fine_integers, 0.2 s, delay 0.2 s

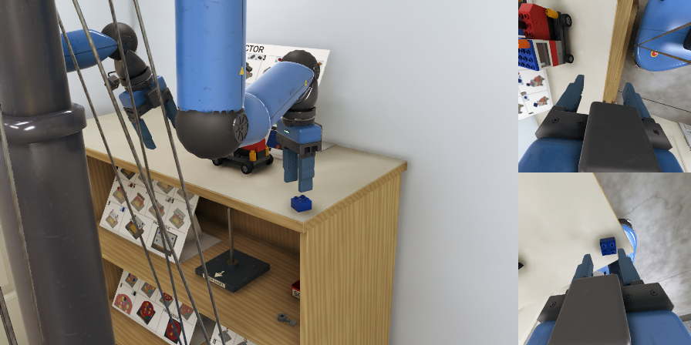R 334 -145 59, 0 1 -100, -38 -93 -1, 47. L 250 170 123, 33 -9 -94, -94 5 -34, 73. Base. Camera -445 -737 458, 69 62 -36, 66 -75 -3
33437,-14528,5933,-30756,6037,-1,4729,24986,16968,12297,-19944,21352,-4365,7265,0,0,0

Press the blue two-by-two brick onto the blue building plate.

33354,-15418,4804,-30777,6339,-30,4729,25006,16983,12269,-19947,21357,-4361,7265,11,6,0
